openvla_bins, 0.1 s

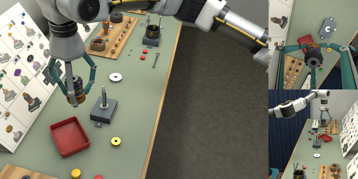R -165 17 679, -4 73 68, 93 27 -24, 46, tips 0 -28 198, 26 15 199, -27 15 199. Base. Camera 643, 5 -73 -68

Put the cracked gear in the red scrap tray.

122 137 129 128 131 130 46 128 128 128 128 128 128 128 128 128 128 128 128
